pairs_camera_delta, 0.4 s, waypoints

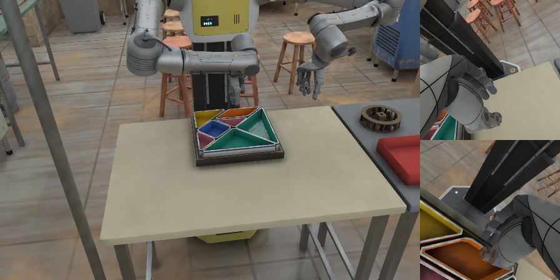R 98 -145 1386, 8 94 34, -13 -33 93, 14, tips 16 34 134, 25 65 135, 7 65 135, -11 45 62. L 360 -167 1318, 8 87 48, 39 42 -82, 32, tips 15 -26 134, 26 -75 135, 7 -74 136, -11 -44 71. Base. Camera 746, -4 -83 -56

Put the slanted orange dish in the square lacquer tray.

R: position x=-66 y=-44 z=-40 rotation rx=+0.0 ry=+0.0 rz=+0.1 grip=+34 thumb thumb_x=-3 thumb_y=-18 thumb_z=+0 index index_x=+1 index_y=+19 index_z=+0 middle middle_x=-1 middle_y=+19 middle_z=+0 ring ring_x=+0 ring_y=-2 ring_z=+9 | L: position x=+0 y=+0 z=+0 rotation rx=+0.0 ry=+0.0 rz=-0.1 thumb thumb_x=+0 thumb_y=+0 thumb_z=+0 index index_x=+0 index_y=+0 index_z=-1 middle middle_x=+0 middle_y=+0 middle_z=+0 ring ring_x=+0 ring_y=+0 ring_z=-1 | base forward=+0 left=+0 turn_left=+0.0
